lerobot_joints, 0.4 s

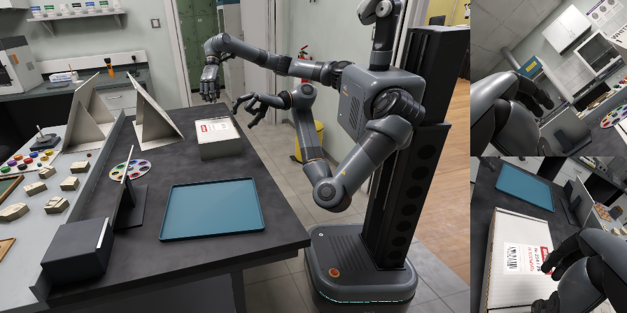R joints 77 60 -43 77 111 -86 -32, 637 -193 173, -7 3 -100, 34 94 0, 37, tips 16 20 123, 26 74 125, 6 73 125, -15 73 121. L joints 35 24 -48 132 -39 -101 54, 516 83 177, 73 21 -65, -63 -13 -76, 62, tips 16 -7 124, 27 -85 124, 6 -86 125, -13 -40 67. Torso joints 513. Base. Camera 498 936 500, 6 -87 -48, -100 -2 -8
{"right_j1.pos": 76.7, "right_j2.pos": 60.2, "right_j3.pos": -43.2, "right_j4.pos": 77.5, "right_j5.pos": 111.1, "right_j6.pos": -86.4, "right_j7.pos": -31.6, "right_grip.pos": 38, "right_thumb_x.pos": 16.1, "right_thumb_y.pos": 19.9, "right_thumb_z.pos": 123.4, "right_index_x.pos": 25.9, "right_index_y.pos": 73.5, "right_index_z.pos": 125.2, "right_middle_x.pos": 5.6, "right_middle_y.pos": 72.9, "right_middle_z.pos": 124.9, "right_ring_x.pos": -14.9, "right_ring_y.pos": 73.1, "right_ring_z.pos": 121.1, "left_j1.pos": 35.2, "left_j2.pos": 24.3, "left_j3.pos": -48.0, "left_j4.pos": 132.4, "left_j5.pos": -39.4, "left_j6.pos": -100.6, "left_j7.pos": 54.2, "left_grip.pos": 65, "left_thumb_x.pos": 16.4, "left_thumb_y.pos": -7.4, "left_thumb_z.pos": 123.7, "left_index_x.pos": 27.1, "left_index_y.pos": -85.5, "left_index_z.pos": 124.3, "left_middle_x.pos": 5.6, "left_middle_y.pos": -86.1, "left_middle_z.pos": 124.6, "left_ring_x.pos": -13.1, "left_ring_y.pos": -40.4, "left_ring_z.pos": 66.6, "t1.pos": 512.7, "forward.pos": 0.0, "left.pos": 0.0, "turn_left.pos": 0.0}

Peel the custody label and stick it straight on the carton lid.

{"right_j1.pos": 79.2, "right_j2.pos": 58.9, "right_j3.pos": -43.3, "right_j4.pos": 70.2, "right_j5.pos": 110.8, "right_j6.pos": -89.8, "right_j7.pos": -35.7, "right_grip.pos": 38, "right_thumb_x.pos": 17.0, "right_thumb_y.pos": 19.9, "right_thumb_z.pos": 123.5, "right_index_x.pos": 26.3, "right_index_y.pos": 74.0, "right_index_z.pos": 125.4, "right_middle_x.pos": 5.6, "right_middle_y.pos": 72.6, "right_middle_z.pos": 124.7, "right_ring_x.pos": -15.1, "right_ring_y.pos": 72.7, "right_ring_z.pos": 121.0, "left_j1.pos": 35.1, "left_j2.pos": 24.4, "left_j3.pos": -48.1, "left_j4.pos": 132.4, "left_j5.pos": -39.4, "left_j6.pos": -100.6, "left_j7.pos": 54.3, "left_grip.pos": 65, "left_thumb_x.pos": 16.5, "left_thumb_y.pos": -7.2, "left_thumb_z.pos": 123.7, "left_index_x.pos": 27.6, "left_index_y.pos": -85.6, "left_index_z.pos": 124.3, "left_middle_x.pos": 5.6, "left_middle_y.pos": -85.9, "left_middle_z.pos": 124.6, "left_ring_x.pos": -13.2, "left_ring_y.pos": -40.0, "left_ring_z.pos": 66.3, "t1.pos": 513.2, "forward.pos": 0.0, "left.pos": 0.0, "turn_left.pos": 0.0}
